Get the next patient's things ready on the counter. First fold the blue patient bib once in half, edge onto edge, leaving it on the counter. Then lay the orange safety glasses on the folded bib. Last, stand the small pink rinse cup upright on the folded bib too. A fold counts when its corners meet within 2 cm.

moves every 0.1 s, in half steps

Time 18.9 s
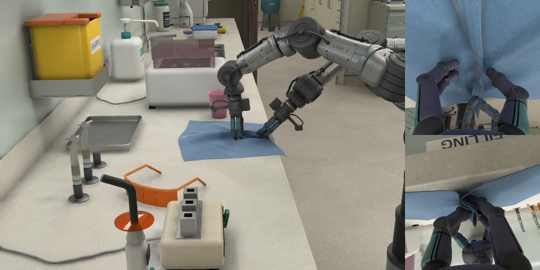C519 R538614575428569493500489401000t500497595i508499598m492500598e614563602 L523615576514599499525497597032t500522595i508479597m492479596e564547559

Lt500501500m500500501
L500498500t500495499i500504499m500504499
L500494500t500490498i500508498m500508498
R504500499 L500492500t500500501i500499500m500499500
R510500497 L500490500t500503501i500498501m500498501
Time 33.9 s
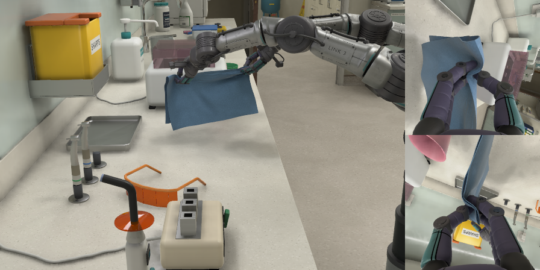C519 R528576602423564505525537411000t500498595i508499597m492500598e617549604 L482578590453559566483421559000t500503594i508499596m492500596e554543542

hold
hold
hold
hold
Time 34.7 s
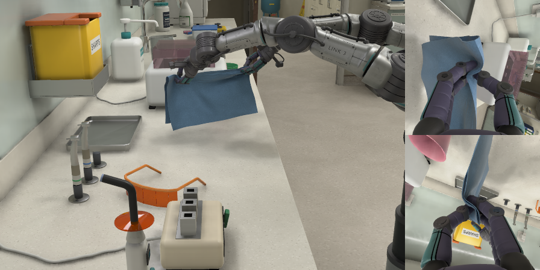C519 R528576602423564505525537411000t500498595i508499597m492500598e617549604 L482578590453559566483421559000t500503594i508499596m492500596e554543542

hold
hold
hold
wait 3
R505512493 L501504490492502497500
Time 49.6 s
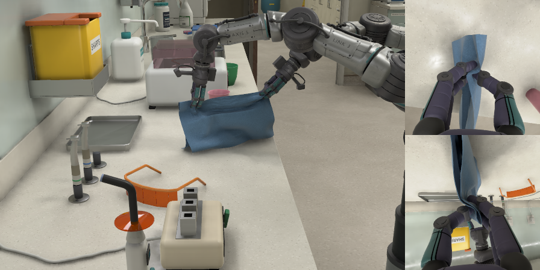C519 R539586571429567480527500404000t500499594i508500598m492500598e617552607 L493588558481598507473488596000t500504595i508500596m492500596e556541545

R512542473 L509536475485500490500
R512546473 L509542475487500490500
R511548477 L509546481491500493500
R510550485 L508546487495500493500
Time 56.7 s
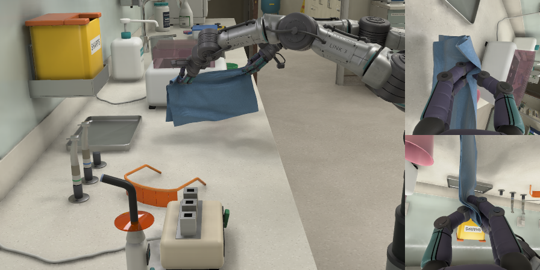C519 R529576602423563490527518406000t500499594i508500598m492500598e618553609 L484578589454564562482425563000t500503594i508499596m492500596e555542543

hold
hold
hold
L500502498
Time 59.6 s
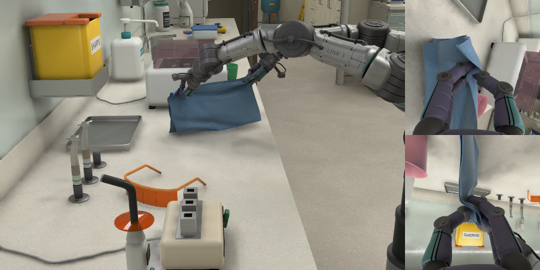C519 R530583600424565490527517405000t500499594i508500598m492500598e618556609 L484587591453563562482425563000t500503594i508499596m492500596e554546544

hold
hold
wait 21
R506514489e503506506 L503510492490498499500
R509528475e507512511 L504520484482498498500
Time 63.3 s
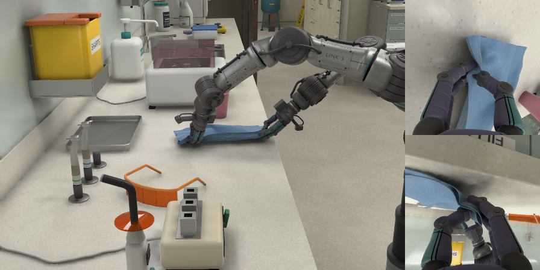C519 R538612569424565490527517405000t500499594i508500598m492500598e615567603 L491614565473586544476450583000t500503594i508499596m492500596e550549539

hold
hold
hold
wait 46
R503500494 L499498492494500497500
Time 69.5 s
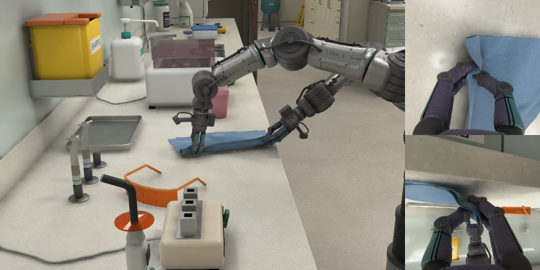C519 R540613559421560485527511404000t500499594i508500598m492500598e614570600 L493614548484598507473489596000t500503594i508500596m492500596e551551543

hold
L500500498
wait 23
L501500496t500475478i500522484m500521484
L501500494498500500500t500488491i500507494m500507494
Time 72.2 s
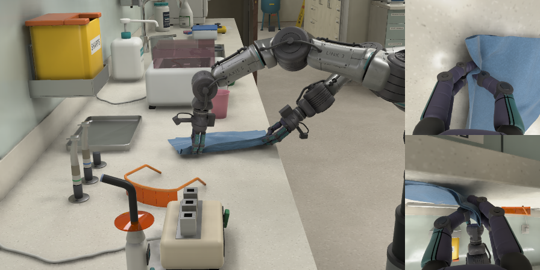C519 R540613559421560485527510404000t500499594i508500598m492500598e614570600 L493614547485599506473490596000t500503594i508500596m492500596e551551543

L501500490498500498500t500510500i500487500m500487500
L504500486497500496500t500520502i500478501m500479501
L504500482497500496500t500523502i500476501m500477501
L507500481495500493500t500515502i500484501m500484501
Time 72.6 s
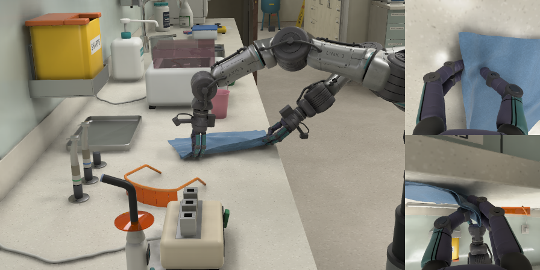C519 R540613559421560484527510404000t500499594i508500598m492500598e614570600 L494614545487599504473492596024t500518596i508483597m492483597e551551542

L507500479495500493500t500505500i500494500m500494500
L507500477495500493500
L507498479495500493500i500501500
L507494481497500494500
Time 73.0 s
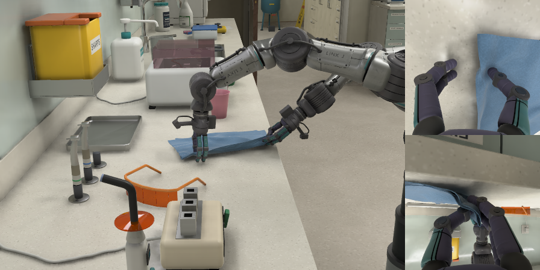C519 R540613559421560484527510404000t500500594i508500598m492500598e614570600 L495614540492600501473497596035t500523596i508477597m492477597e550551540

L506486483497500494500
L504478488497502496500
L494472511499508506500
L485466536502516518500
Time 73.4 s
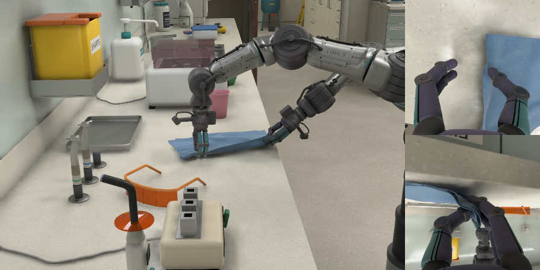C519 R540613559421560484527510404000t500500594i508500598m492500598e614570600 L495610539493600499475499597035t500523596i508478597m492477597e551549540

L480466556504524529500
L477470568505530535500
L477482570505534539500
L477498566505534539500
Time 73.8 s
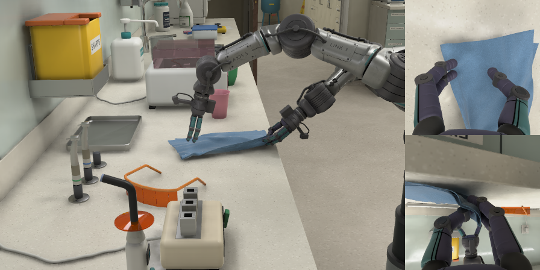C519 R540613559421560484527510404000t500500594i508500598m492500598e614570600 L490605552470595506497492600035t500523596i508478597m492477597e555544545

L477506564505534539500
L478510562505534539500
L478512562505534539500
L476514561505534539500
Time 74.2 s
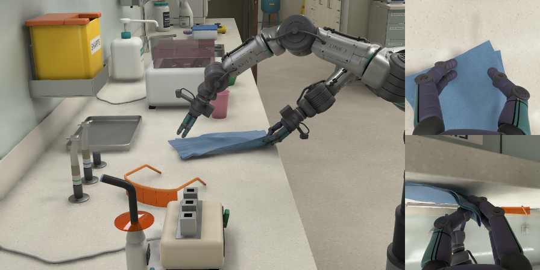C519 R540613559421560484527510404000t500500594i508500598m492500598e614570600 L485606566447583520525492597035t500523596i508478597m492477597e555545547

L476512559505534539500
L478510556505532537500
L481508548504526531500
L485506534503520523500
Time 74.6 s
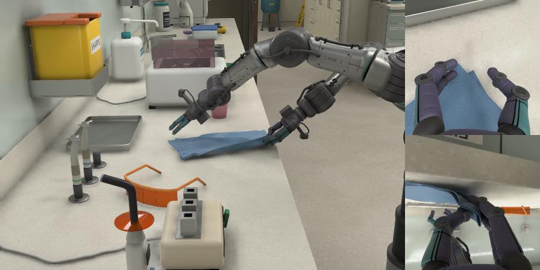C519 R540613559421560484527510404000t500500594i508500598m492500598e614570600 L480609578434566536547498588035t500523596i508478597m492477597e551551542

L491502519502512512500
hold
hold
hold
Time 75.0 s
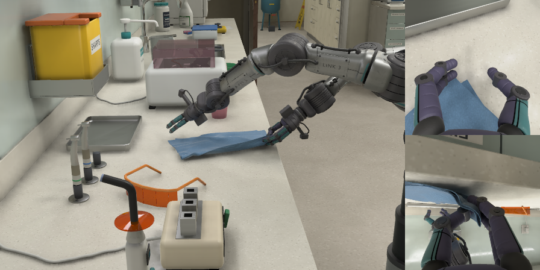C519 R540613559421560484527510404000t500500594i508500598m492500598e614570600 L479609581433562541552500586035t500523596i508478597m492477597e550554540

L501504496
L497514492
L495520489
L495522491
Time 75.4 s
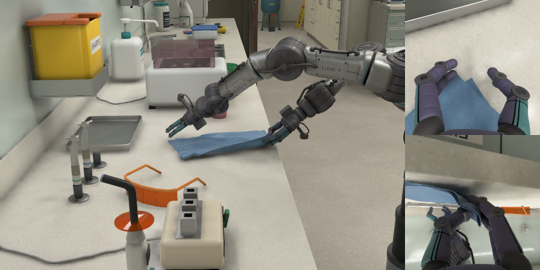C519 R540613559421560484527510404000t500500594i508500598m492500598e614570600 L478612579433562541552500586035t500523596i508478597m492477597e549556539

L497520494
L499514496
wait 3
Lm500501500
L500502500
L502504500
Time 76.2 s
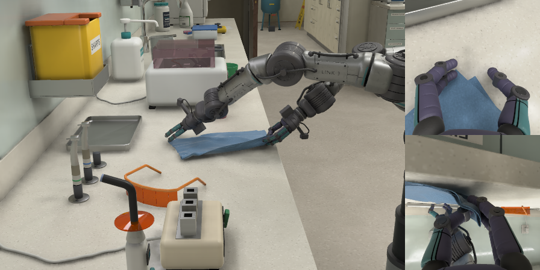C519 R540613559421560484527510404000t500500594i508500598m492500598e614570600 L478614578433562541552500586034t500523596i508478597m492478597e548559538

hold
hold
hold
L502504502
L501502504
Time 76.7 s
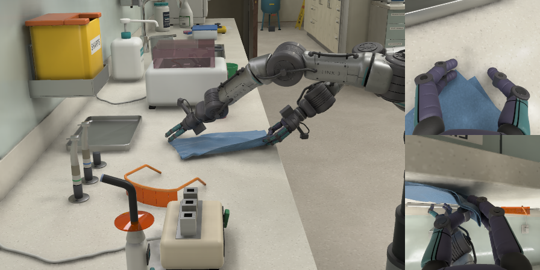C519 R540613559421560484527510404000t500500594i508500598m492500598e614570600 L478614579433562540552500586035t500523596i508478597m492476597e548559538

L501502506
L503504510m500503500
L504504513
L504502513
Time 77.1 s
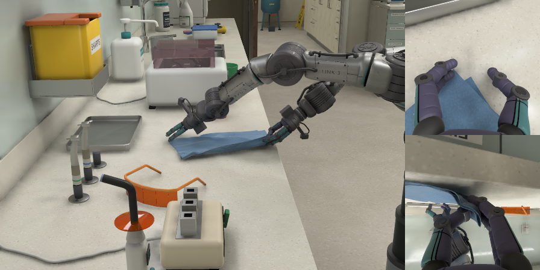C519 R540613559421560484527510404000t500500594i508500598m492500598e614570600 L478614580433562540551500586036t500523596i508478597m492474597e549559540

L504502515m500506500
L506504513m500507500
L506504513
L505504511m500508500
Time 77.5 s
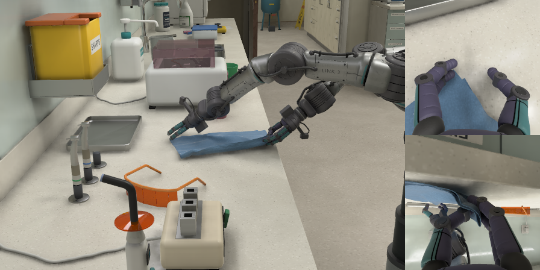C519 R540613559421560484527510404000t500500594i508500598m492500598e614570600 L479614583432562540551500586036t500523596i508478597m492475597e550559542

L503504506
L503504504m500509500
hold
Lm500510499
Lm500511499
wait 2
Lm500510498
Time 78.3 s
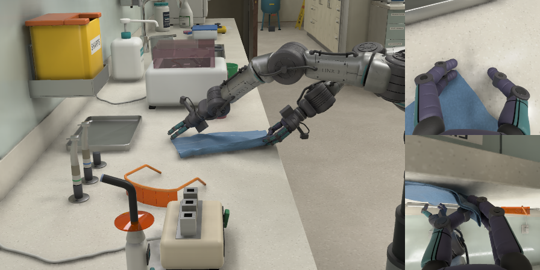C519 R540613559421560484527510404000t500500594i508500598m492500598e614570600 L479614583432562540551500586035t500523596i508478597m492477597e550559543

L503506506
L505504509
L507504509m500507499
L507504509m500505499
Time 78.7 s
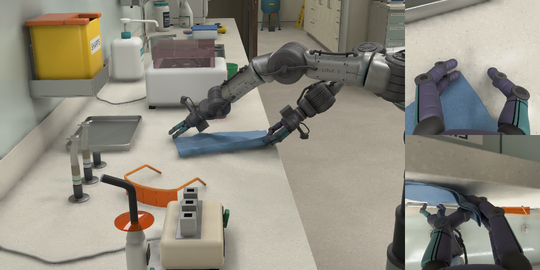C519 R540613559421560484527510404000t500500594i508500598m492500598e614570600 L480615584432562540551500586033t500523596i508478597m492481596e550559543

L507504509
L507504507m500503500
Lm500503500
Lm500503500
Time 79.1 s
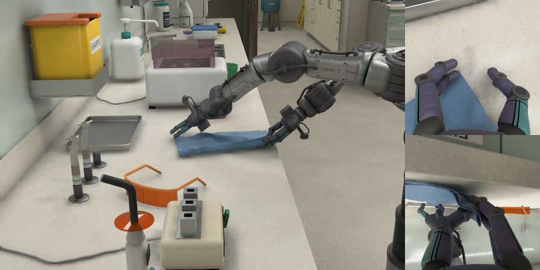C519 R540613559421560484527510404000t500500594i508500598m492500598e614570600 L481614585432562540551500586033t500523596i508478597m492480596e551559544

Lm500503500
Lm500502500
hold
Lm500501500
hold
L502502502
L502498502m500501500
L503488496498498498500m500500501
L504478486494496497500
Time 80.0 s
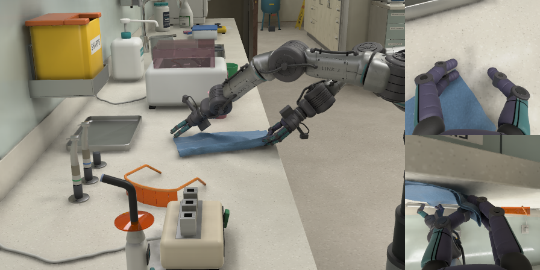C519 R540613559421560484527510404000t500500594i508500598m492500598e614570600 L481614585433563540551500586033t500523596i508478597m492480597e551557544

L507480475489492494500m500499500
L509492461483488492500m500498500
L510498455479486489500
L510500457479486489500
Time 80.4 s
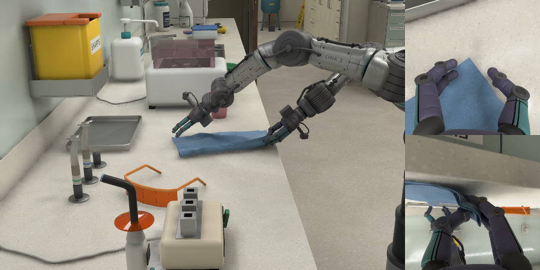C519 R540613559421560484527510404000t500500594i508500598m492500598e614570600 L483612578434570527545508589034t500523596i508478597m492478597e555551549

L508498469485490494500
hold
hold
L500500500
hold
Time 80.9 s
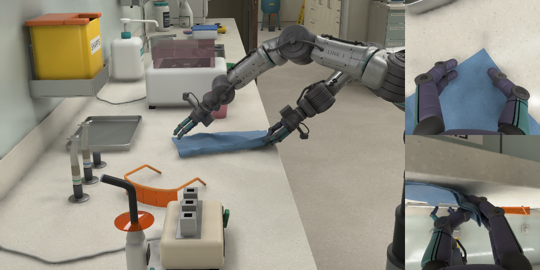C519 R540613559421560484527510404000t500500594i508500598m492500598e614570600 L484612573435573519541512590034t500523596i508478597m492478597e557550552

L498504498499496496500
L496508497499488492500
L502508500497484490500
L514508502496484485500
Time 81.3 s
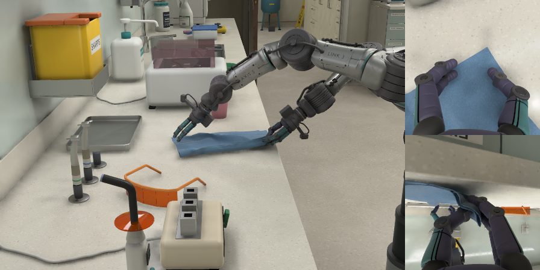C519 R540613559421560484527510404000t500500594i508500598m492500598e614570600 L483613573438577514535512593034t500523596i508478597m492478597e558554555

L526506503498486486500
L531502506498490488500
L535500507498492488500
L537498509500492488500
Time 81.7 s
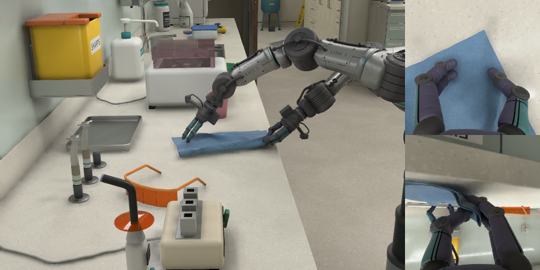C519 R540613559421560484527510404000t500500594i508500598m492500598e614570600 L490614574445583507529510595034t500523596i508478597m492478597e562554559

L537498509499492490500
L535500507499492490500
L535498507500494488500
L535498507500494488500
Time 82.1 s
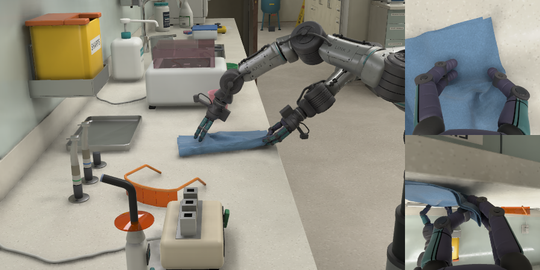C519 R540613559421560484527510404000t500500594i508500598m492500598e614570600 L497614576452587504524508597034t500523596i508478597m492478597e566551562

L537500509500492488500
L537500509500492488500
L533500506497494490500
L531498506499494490500
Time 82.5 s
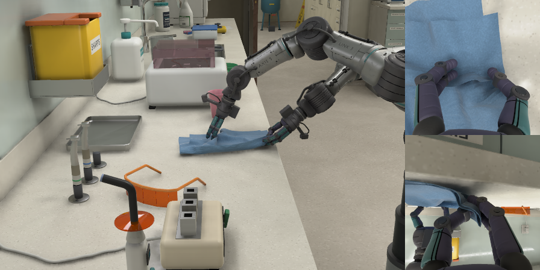C519 R540613559421560484527510404000t500500594i508500598m492500598e614570600 L505614577459591501520508598034t500523596i508478597m492478597e570549565

L524498503
L512500502500498498500
L502500500
hold
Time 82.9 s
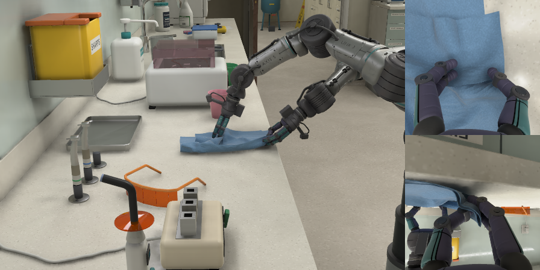C519 R540613559421560484527510404000t500500594i508500598m492500598e614570600 L508614578461592500518507598034t500523596i508478597m492478597e572548566

hold
hold
L500502500
L498504500
L492504497500502502500
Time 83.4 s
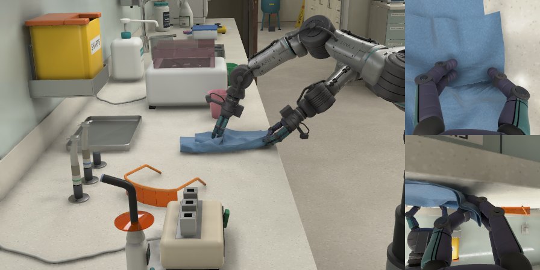C519 R540613559421560484527510404000t500500594i508500598m492500598e614570600 L508614578461592500518507598034t500523596i508478597m492478597e572548566

L484502496499504504500
L480500495499504504500
L480498497499504506500
L480500495499504506500
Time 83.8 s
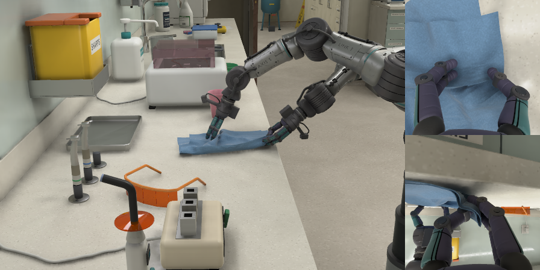C519 R540613559421560484527510404000t500500594i508500598m492500598e614570600 L504614577458591501521508598034t500523596i508478597m492478597e570549565

L482500496501504506500
L488500496
hold
hold
hold
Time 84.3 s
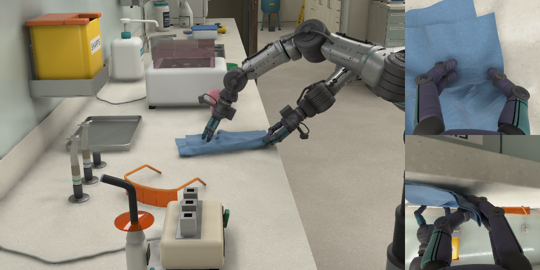C519 R540613559421560484527510404000t500500594i508500598m492500598e614570600 L501615577456590502522508597034t500523596i508478597m492478597e568550564

L502480502
L507462505
L521458511
L536464519498500498500
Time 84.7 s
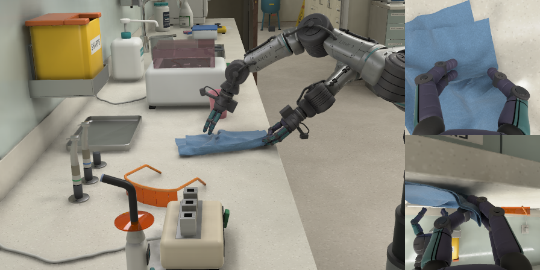C519 R540613559421560484527510404000t500500594i508500598m492500598e614570600 L503609578456590502522508597034t500523596i508478597m492478597e571546564

L551480527
L560494532500500498500e543474514
L564502535501500496500e539474509
L566504535e537478509
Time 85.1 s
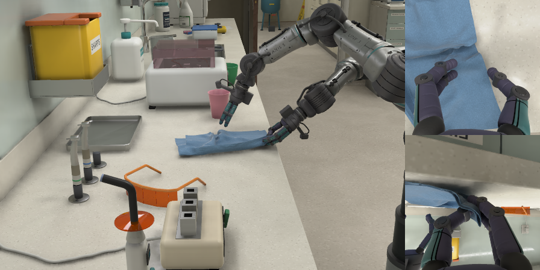C519 R540613559421560484527510404000t500500594i508500598m492500598e614570600 L515606584458591502522508597034t500523596i508478597m492478597e579541567

L566504535500500498500e537482509
L564506535500500498500e530482504
L553518527501500496500e516490502
L540530521e504502503
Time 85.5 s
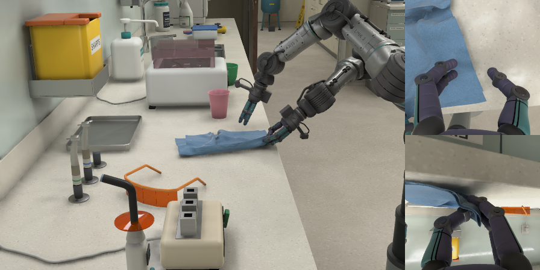C519 R540613559421560484527510404000t500500594i508500598m492500598e614570600 L528609591460591502522507597034t500523596i508478597m492478597e586537568

L522534513e496510503
L511528506e492510501
L508516501e494504499
L510506501
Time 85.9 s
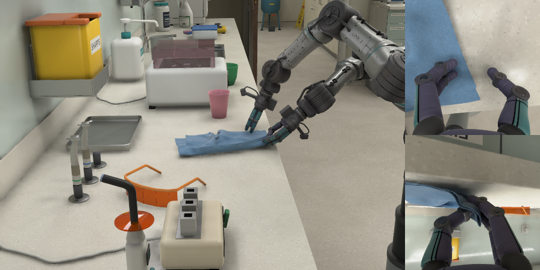C519 R540613559421560484527510404000t500500594i508500598m492500598e614570600 L532615593460592502522507597034t500523596i508478597m492478597e585539569

L512500502
L514500502
L514500502
L512498502e501492496
